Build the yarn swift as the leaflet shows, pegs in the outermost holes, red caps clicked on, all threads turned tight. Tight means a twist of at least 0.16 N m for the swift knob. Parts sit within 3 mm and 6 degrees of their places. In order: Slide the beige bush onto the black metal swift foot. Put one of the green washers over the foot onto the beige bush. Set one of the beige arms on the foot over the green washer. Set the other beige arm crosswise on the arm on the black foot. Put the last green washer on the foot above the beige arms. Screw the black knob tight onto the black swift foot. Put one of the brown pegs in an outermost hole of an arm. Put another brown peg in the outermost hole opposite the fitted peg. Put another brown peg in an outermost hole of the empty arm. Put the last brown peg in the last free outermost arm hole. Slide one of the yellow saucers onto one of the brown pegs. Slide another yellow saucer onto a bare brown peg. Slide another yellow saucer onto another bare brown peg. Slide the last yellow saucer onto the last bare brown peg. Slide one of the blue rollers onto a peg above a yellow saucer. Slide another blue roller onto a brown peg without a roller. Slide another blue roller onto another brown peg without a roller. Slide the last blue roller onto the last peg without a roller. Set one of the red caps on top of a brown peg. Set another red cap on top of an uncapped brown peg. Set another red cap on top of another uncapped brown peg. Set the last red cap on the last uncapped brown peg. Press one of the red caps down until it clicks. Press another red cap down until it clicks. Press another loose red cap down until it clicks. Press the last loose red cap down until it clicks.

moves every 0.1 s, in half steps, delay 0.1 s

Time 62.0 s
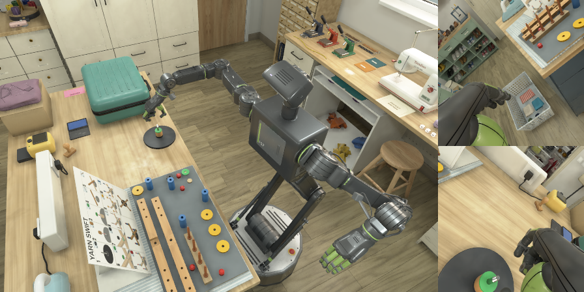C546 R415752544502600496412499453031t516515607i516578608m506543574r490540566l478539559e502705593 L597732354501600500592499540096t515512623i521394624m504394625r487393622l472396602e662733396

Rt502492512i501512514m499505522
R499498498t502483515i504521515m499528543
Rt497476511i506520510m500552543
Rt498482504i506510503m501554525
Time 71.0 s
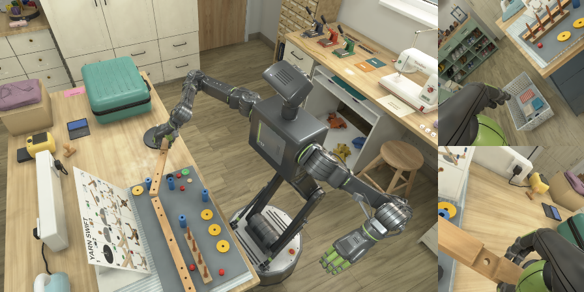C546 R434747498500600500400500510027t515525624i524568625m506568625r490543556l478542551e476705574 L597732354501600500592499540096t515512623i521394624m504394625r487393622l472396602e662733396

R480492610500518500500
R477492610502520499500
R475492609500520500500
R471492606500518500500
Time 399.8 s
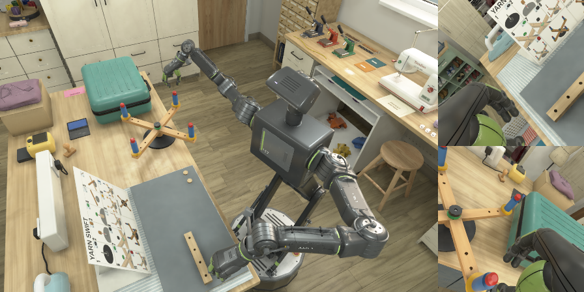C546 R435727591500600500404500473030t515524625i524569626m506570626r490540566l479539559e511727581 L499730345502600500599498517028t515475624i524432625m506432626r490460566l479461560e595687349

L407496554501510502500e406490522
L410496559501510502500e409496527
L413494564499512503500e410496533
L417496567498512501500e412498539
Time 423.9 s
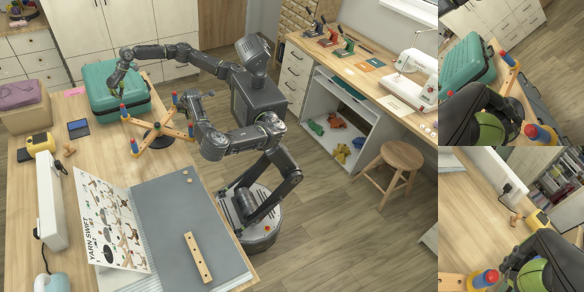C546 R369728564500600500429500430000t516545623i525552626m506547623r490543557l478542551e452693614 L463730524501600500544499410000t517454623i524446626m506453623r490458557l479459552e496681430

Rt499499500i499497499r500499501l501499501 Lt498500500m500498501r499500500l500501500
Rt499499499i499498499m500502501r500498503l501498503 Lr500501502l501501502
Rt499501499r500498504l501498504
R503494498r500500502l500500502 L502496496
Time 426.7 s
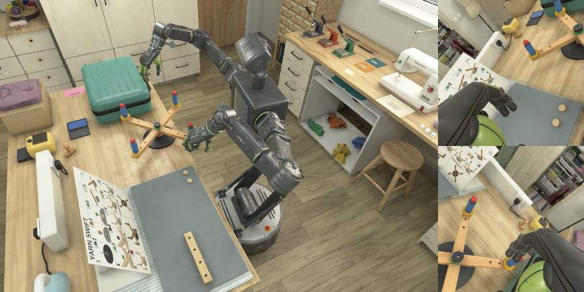C546 R416700569500600500427500432051t515514624i524580625m507580626r490540566l479539559e474687640 L478715457499600500599501488050t515486624i524420625m506421625r490460566l478460559e553686399

L503496501
R504496502 L504496502
hold
hold
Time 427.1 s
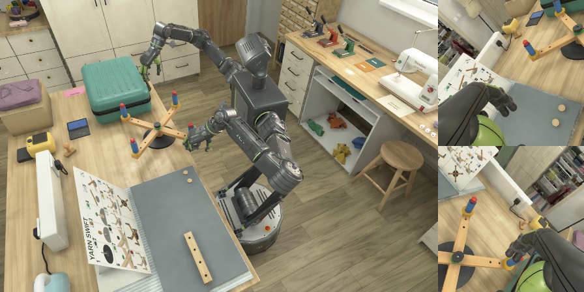C546 R416700569500600500427500432051t515514624i524580625m507580626r490540566l479539559e474687640 L479714458499600500599501488050t515486624i524420625m506421625r490460566l478460559e553686399

hold
hold
hold
hold
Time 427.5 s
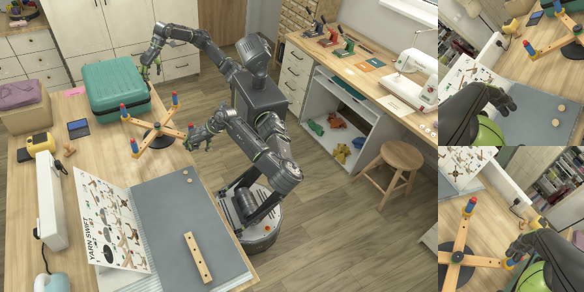C546 R416700569500600500427500432051t515514624i524580625m507580626r490540566l479539559e474687640 L479714458499600500599501488050t515486624i524420625m506421625r490460566l478460559e553686399

hold
hold
hold
hold
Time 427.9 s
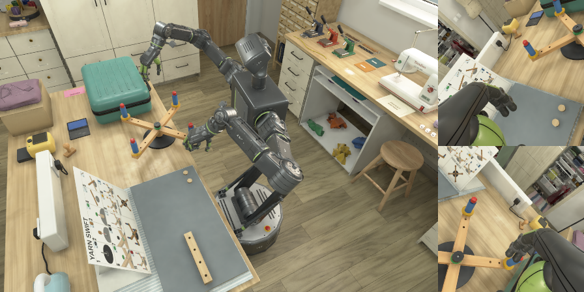C546 R416700569500600500427500432051t515514624i524580625m507580626r490540566l479539559e474687640 L479714458499600500599501488050t515486624i524420625m506421625r490460566l478460559e553686399

done
